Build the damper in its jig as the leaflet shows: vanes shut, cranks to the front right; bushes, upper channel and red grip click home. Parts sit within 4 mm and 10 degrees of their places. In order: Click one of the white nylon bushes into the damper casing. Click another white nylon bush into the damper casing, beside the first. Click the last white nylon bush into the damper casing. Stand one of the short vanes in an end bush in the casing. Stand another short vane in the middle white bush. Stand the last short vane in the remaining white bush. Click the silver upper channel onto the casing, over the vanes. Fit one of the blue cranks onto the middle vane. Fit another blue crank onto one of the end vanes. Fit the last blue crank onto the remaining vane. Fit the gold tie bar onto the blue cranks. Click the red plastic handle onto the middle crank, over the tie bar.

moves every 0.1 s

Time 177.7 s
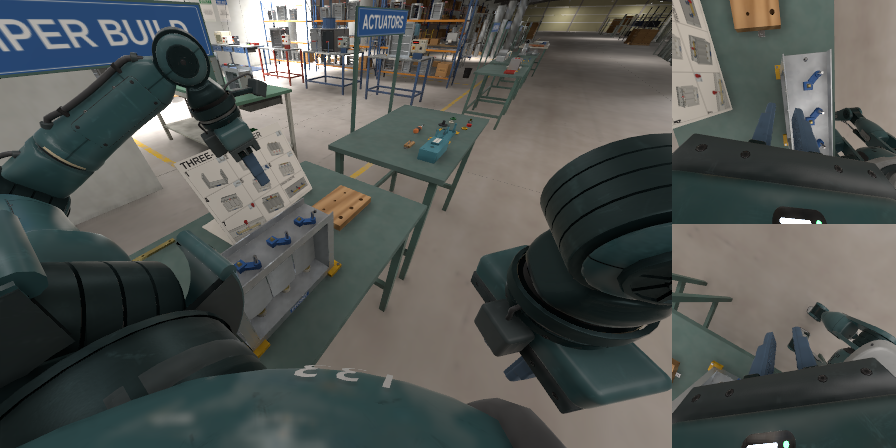C542 R548571274521598504515501401025e606508243 L463562353525595517556500417024e393546310 E536542

R500519500e500519500 L500499500e504511507
R500520500e500520500 Le504511507
R500520500e500520500 Le504511507
R500519500e500520500 Le505510507
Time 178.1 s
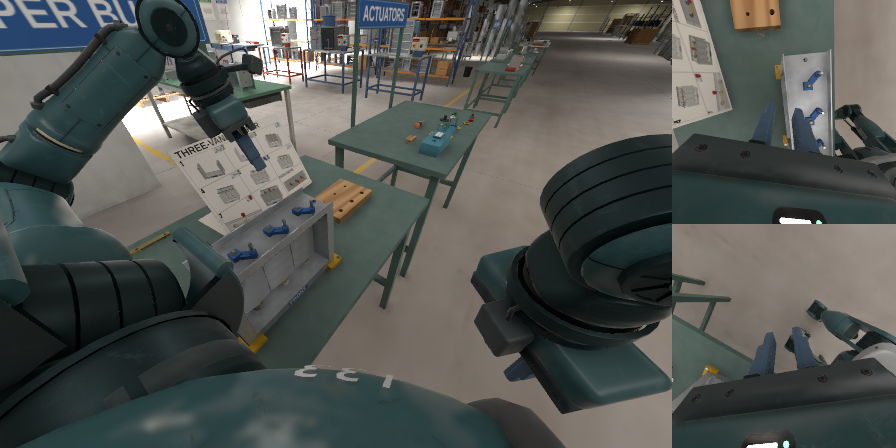C542 R548572274521598504514501401025e606509243 L463553353525595517556500417024e395543313 E536542

R500518500e500518499 Le504509506
R500516500e500516499 Le504508505
R500513500e500514500 L500501500e503507504
R500510500e500510500 Le502505503
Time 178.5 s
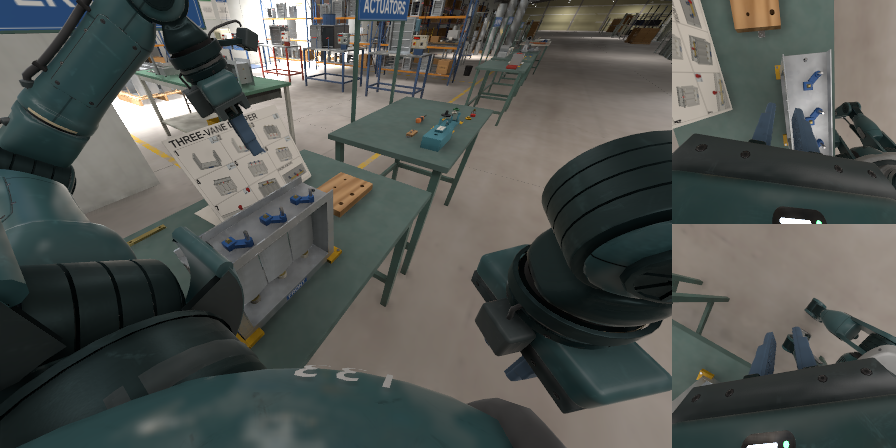C542 R548571274521598504515501401025e606508243 L463546353525595517556500417024e396539315 E536542

R500506500e500506500 L500501500
hold
hold
R503496499500498500500 L494502501
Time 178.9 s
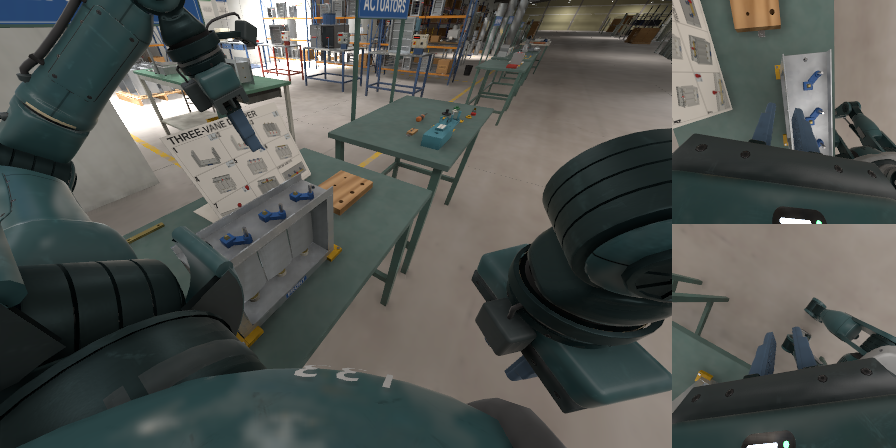C542 R548571274521598504515501401025e606508243 L463544353525595517556500417024e397538316 E536542

R508491497500496500500 L486506501
R517484492500493499500 L474512502499498501500
R526478489500489499500 L464519504499497502511
R534474486500485499500 L456525505498496503500
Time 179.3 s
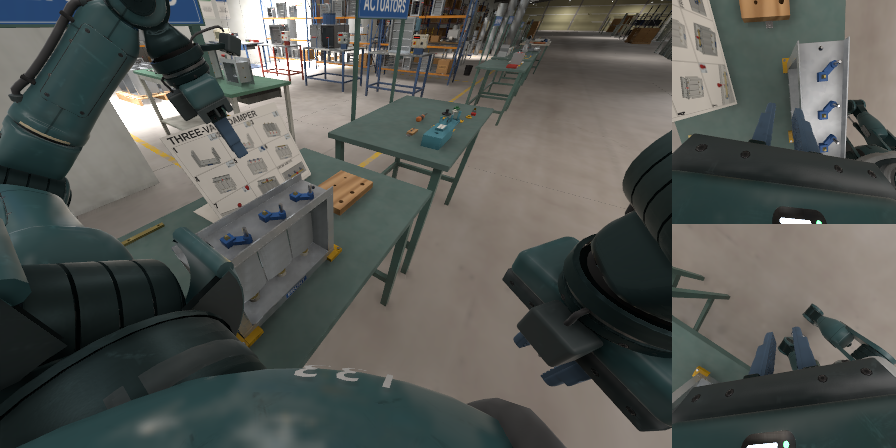C542 R555565271521598507525501403025e611508234 L453549355524596517558500419028e393545311 E536542

R538473483500484498500 L452529504498496504500
R541473482500483498500 L451530504498496504500e487520472
R541474482500483498500 L451530505498496504500e486511469
R543476481500483498500e513510444 L451530505498496504500e485502466
